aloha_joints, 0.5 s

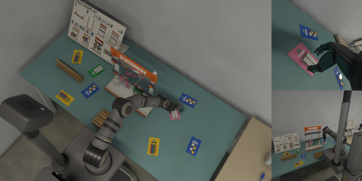R joints -11 71 -34 72 8 17 39, 613 -160 794, -7 -6 -100, 74 -68 -1, 48, tips 13 9 105, 20 69 106, 6 69 105. Torso joints 587. Base. Camera -96 -290 2453, 37 23 -90, 59 -80 4
[-0.194, 1.239, -0.590, 1.261, 0.146, 0.294, 0.680, 0.59, 0.013, 0.009, 0.105, 0.020, 0.069, 0.106, 0.006, 0.069, 0.105, 0.587, 0.000, 0.000, 0.000]

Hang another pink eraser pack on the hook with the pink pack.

[-0.188, 1.298, -0.589, 1.225, 0.154, 0.275, 0.700, 0.43, 0.013, 0.013, 0.105, 0.020, 0.063, 0.106, 0.005, 0.065, 0.105, 0.587, 0.000, 0.000, 0.000]
